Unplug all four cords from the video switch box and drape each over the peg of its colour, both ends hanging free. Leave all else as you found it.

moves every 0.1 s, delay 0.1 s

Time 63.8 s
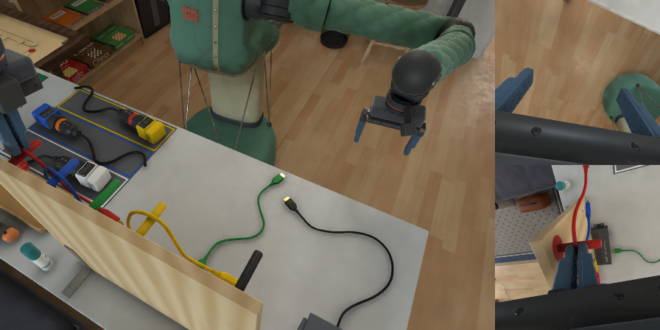C552 R416593333492599485545517588004e364577449 L583656392500600500406500534110e654639489

hold
hold
hold
hold
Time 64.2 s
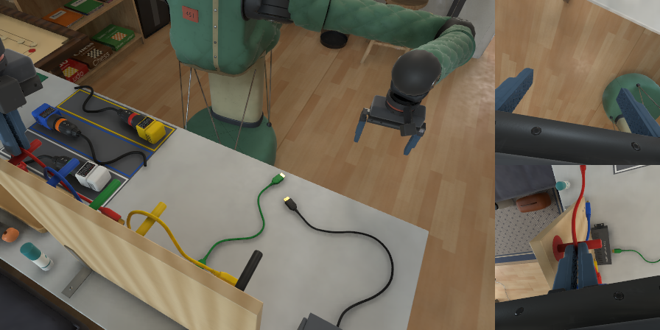C552 R416593333492599485545517588004e364577449 L583656392500600500406500534110e654639489

hold
hold
hold
hold
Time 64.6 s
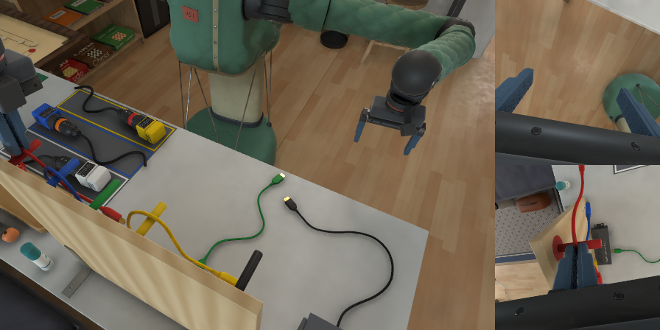C552 R416593333492599485545517588004e364577449 L583656392500600500406500534110e654639489

R499498502500500500518
hold
hold
hold
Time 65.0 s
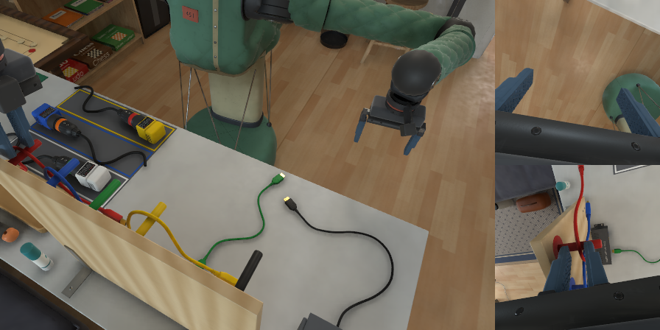C552 R416593333492599485545517588022e364577449 L583656392500600500406500534110e654639489

R500498502
R500491503
R502483506500499500500
R509484520500495500500
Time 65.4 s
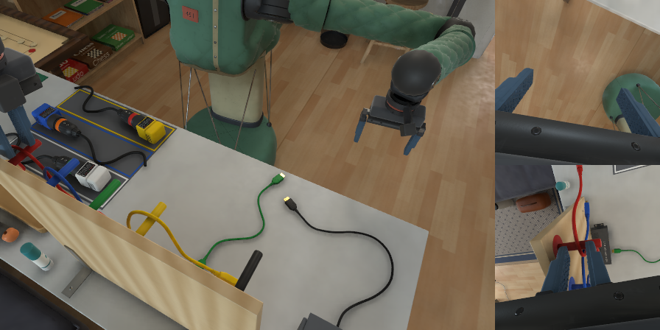C552 R416592333492599485545517588022e365576449 L583656392500600500406500534110e654639489

R517491535501490500500
R522498542502487500500
R527504544502485500500
R533514538503483500500
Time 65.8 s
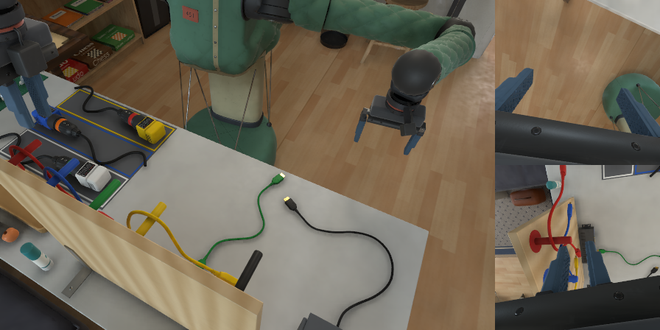C552 R422588345493599485533516593022e358574453 L583656392500600500406500534110e654639489

R536523527503483500500
R539532514503483500500
R538535503503484500500
R537538497503485500500
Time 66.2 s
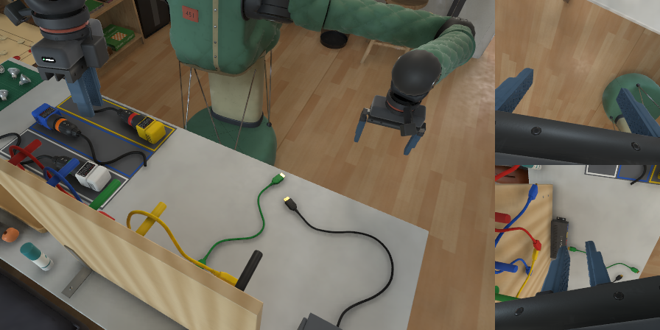C552 R437597357496599487509513599022e356579452 L583656392500600500406500534110e654639489

R536538496502485500500
R535537496502485500500
R535536496502485500500
R535537495502486500500
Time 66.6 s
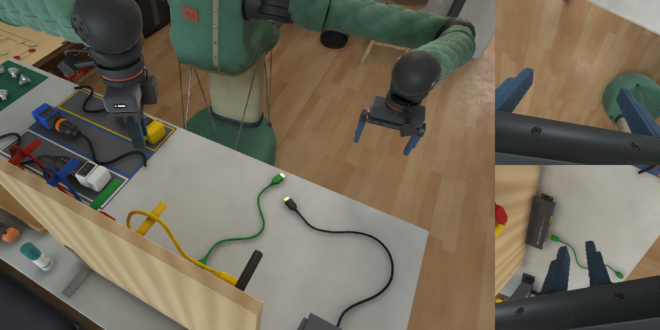C552 R454615355498599490486509599022e364588445 L583656392500600500406500534110e654639489

R535537494501486500500
R535537494501486500500
R535536495502486500500
R535537495502486500500
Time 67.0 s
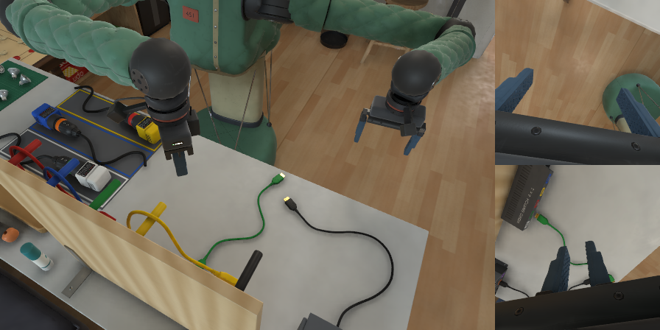C552 R469632352499600493465507593022e375597439 L583656392500600500406500534110e654639489

R535537495501486500500
R535537495501485500500
R535536495502485500500
R535537495502486500500
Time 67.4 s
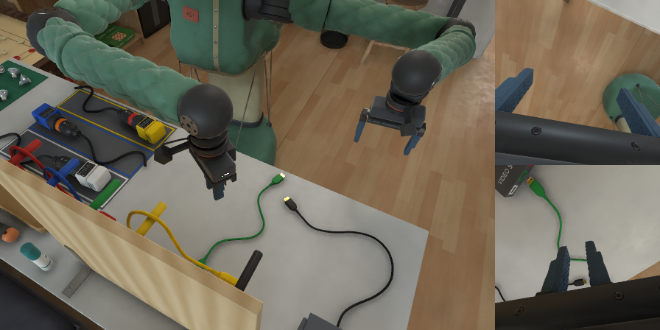C552 R485649350500600496445503584022e389606434 L583656392500600500406500534110e654639489

R536538495501486500500
R534536495501486500500
R533536495501486500500
R524535496500490500500
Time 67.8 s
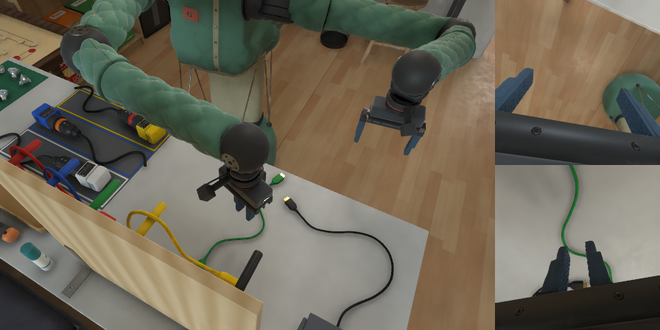C552 R501666347500600499428501570022e405616431 L583656392500600500406500534110e654639489

R514533499500494500500
R506526501
R500517501
R499509501
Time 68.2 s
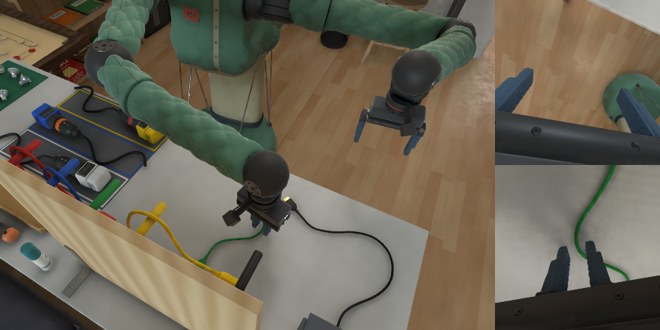C552 R509680346500600500421500562022e414624430 L583656392500600500406500534110e654639489

R499504501
hold
R499499501
hold
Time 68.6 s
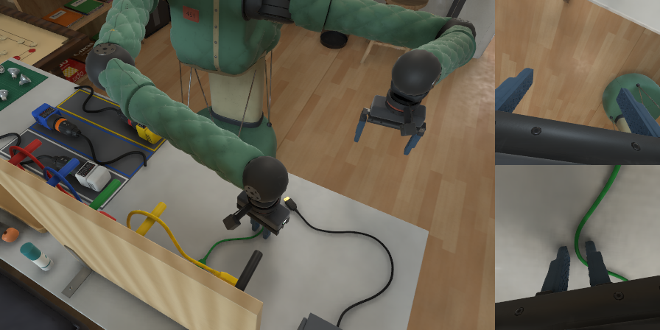C552 R509684346500600500421500562022e414626430 L583656392500600500406500534110e654639489

hold
R499499501500500500478
hold
hold
R500499502
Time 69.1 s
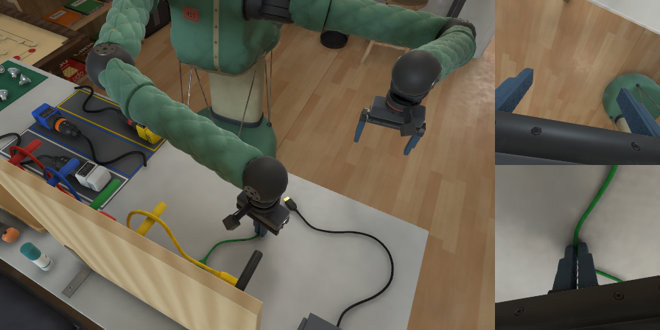C552 R509684345500600500421500562004e414626430 L583656392500600500406500534110e654639489

R500498502
R497491503499502500500
R493481503499505500500
R487468503499509499500
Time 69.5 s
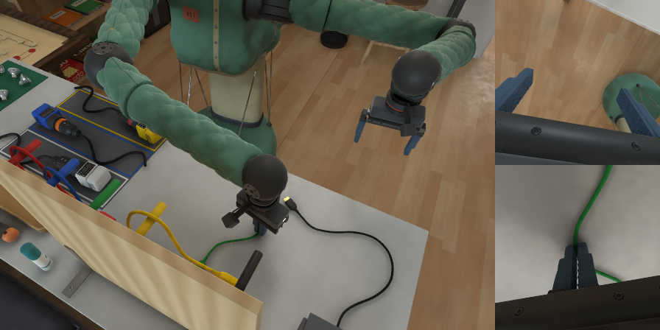C552 R508681346500600499423500564004e413625430 L583657392500600500406500534110e654639489

R483458504498512499500
R480450504497515499500
R479448503497517498500
R478451501498517498500
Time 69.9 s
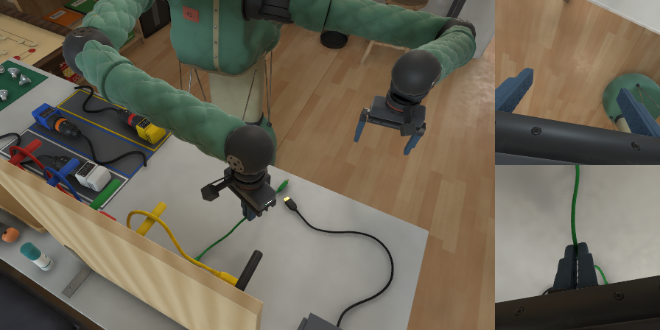C552 R501663347501600496437504578004e404615431 L583656392500600500406500534110e654639489

R478452498498517498500
R477454495497518499500
R478457495497519499500
R478458494497519498500
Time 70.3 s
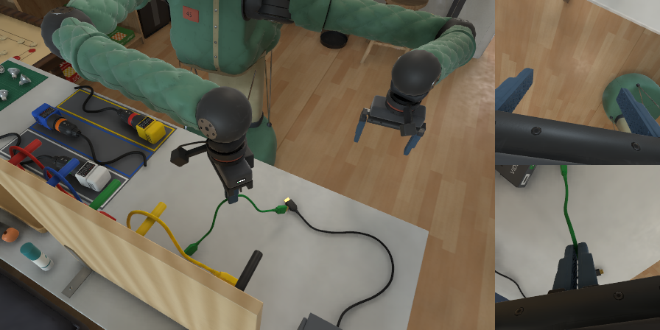C552 R491644345502600491460509591004e396605433 L583656392500600500406500534110e654639489

R477459493497518498500
R477459493497518499500
R477459493497519499500
R478459494496519498500
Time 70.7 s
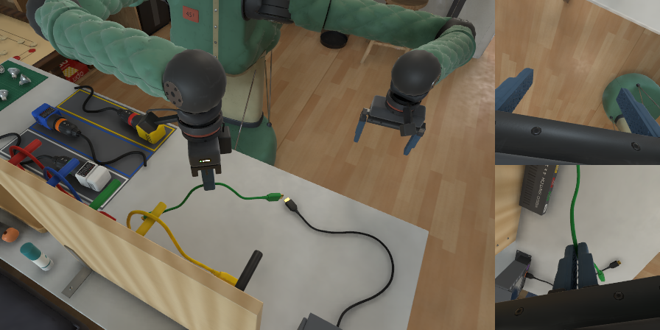C552 R482626341501599487487513598004e392595436 L583656392500600500406500534110e654639489

R478460494496518498500
R477460494497518499500
R477459493497518499500
R477459493496518499500
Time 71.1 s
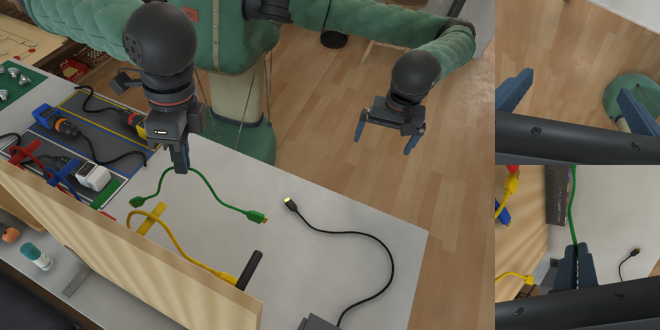C552 R472609337499598482515518597004e389586439 L583656392500600500406500534110e654639489

R477459493496518498500
R476463488497517498500
R474469482498515499500
R476481475498510500500
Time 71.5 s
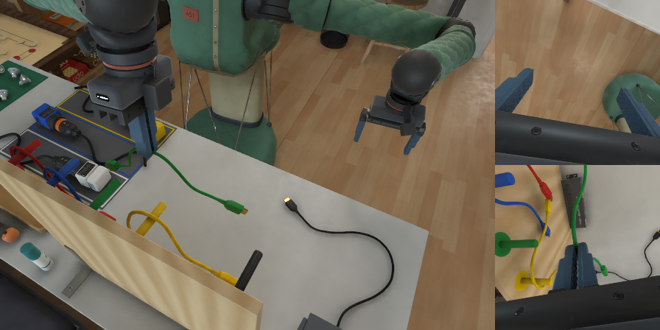C552 R463595333497598478538521590004e391577442 L583656392500600500406500534110e654639489

R478492470
R481501471499501500500
R484504476
R490506487
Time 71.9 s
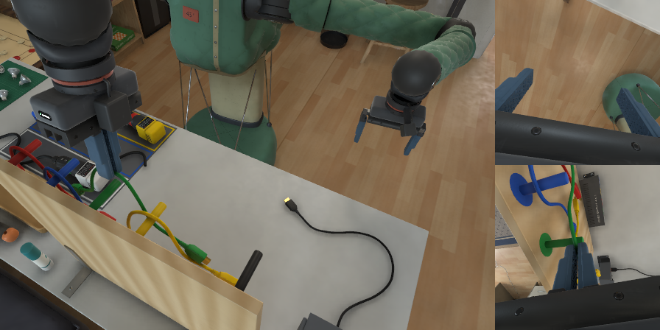C552 R453591319496597478547521586004e403576441 L583657392500600500406500534110e654639489

R496507497
R497505501
R499501503
hold
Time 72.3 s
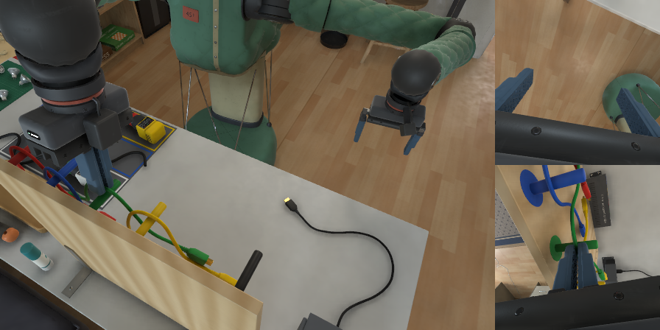C552 R451593316496597477546522586004e406578440 L583656392500600500406500534110e654639489

hold
hold
hold
hold
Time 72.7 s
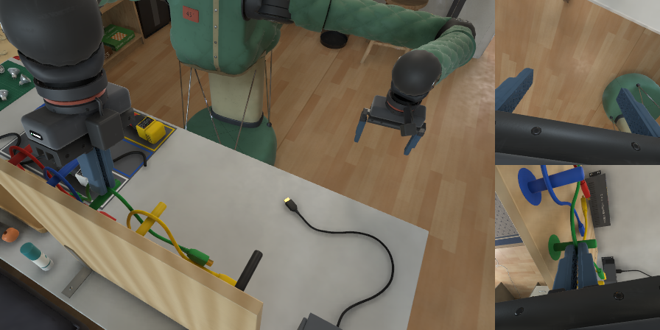C552 R452593316496597477546522586004e406579440 L583656392500600500406500534110e654639489

hold
hold
hold
R499499503500500500526
hold
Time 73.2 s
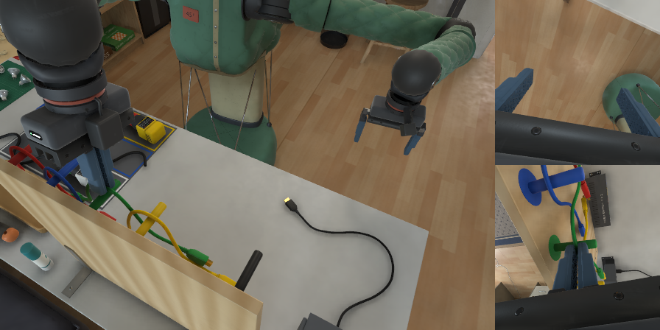C552 R452593316496597477546522586004e406579440 L583656392500600500406500534110e654639489

hold
hold
R499495504
R500487505
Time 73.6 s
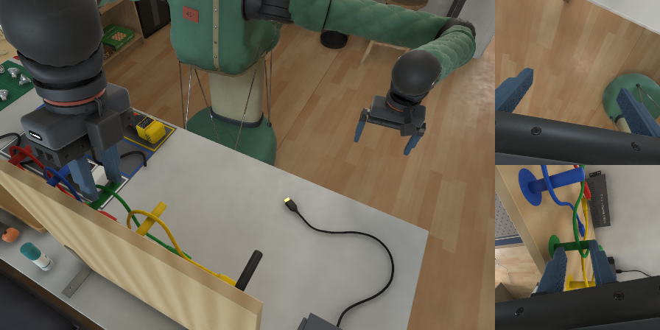C552 R452593316496597477546522586030e407579440 L583656392500600500406500534110e654639489

R505481511
R512481525
R517486537
R521492545
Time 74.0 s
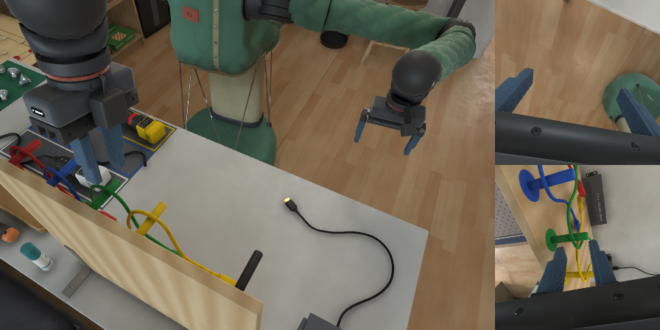C552 R455587320495597477546522586030e404575442 L583657392500600500406500534110e654639489

R524495547 L499498501
R524496545
R521497538
R515498528
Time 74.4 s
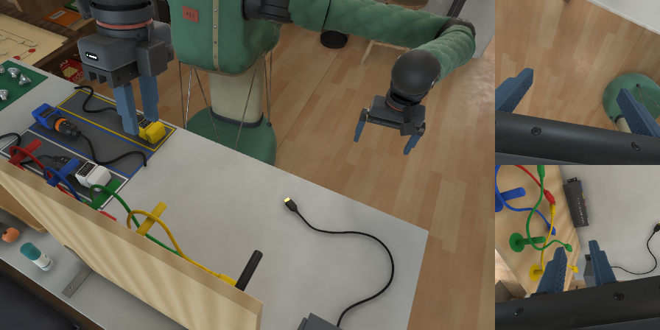C552 R464585339495597476546523586030e389571445 L583656392500600500406500534110e654639489

R508498517
R503499509
hold
hold
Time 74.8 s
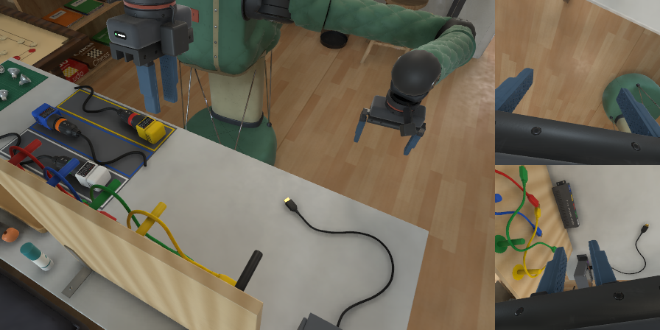C552 R468584347495597477546523586030e386570446 L583656392500600500406500534110e654639489

hold
hold
hold
hold
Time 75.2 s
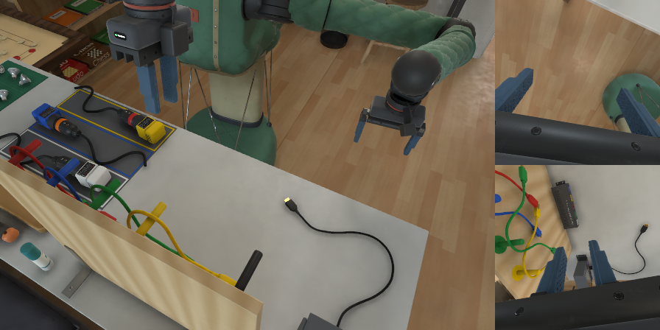C552 R468584347496597477546522586030e386570446 L583656392500600500406500534110e654639489

hold
hold
hold
hold
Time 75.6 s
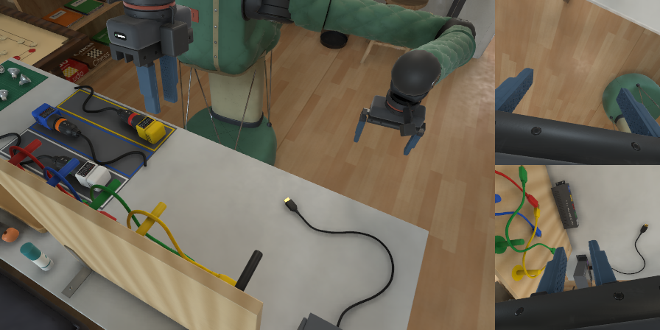C552 R468584347496597477546522586030e386570446 L583656392500600500406500534110e654639489

hold
hold
hold
hold
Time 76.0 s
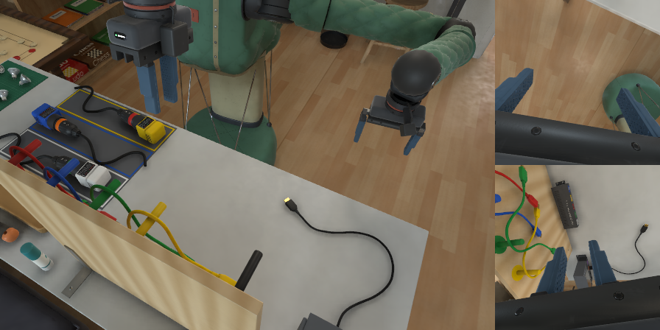C552 R468584347496597477546522586030e386570446 L583656392500600500406500534110e654639489

done
